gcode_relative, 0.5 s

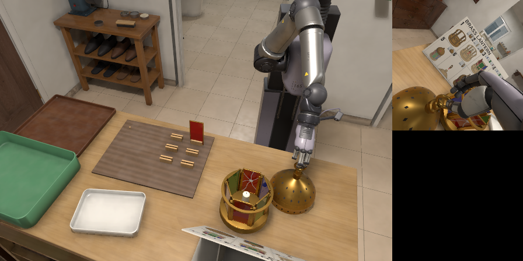R 555 -58 186, 10 -2 -99, 98 -20 10, 13, tips 13 28 103, 19 53 105, 5 54 104, -8 34 55. Base. Camera 1156 -276 893, -70 -12 -71, -14 99 -3

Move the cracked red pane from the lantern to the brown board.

G91 G1 X15.3 Y-79.6 Z10.1 A0.3 B2.2 C-0.6 S17.5
M100 (thumb) -0.4 -2.5 0.9
M100 (index) -0.5 0.1 0.5
M100 (middle) 0.0 -0.2 0.5
M100 (ring) 0.0 0.0 -0.3
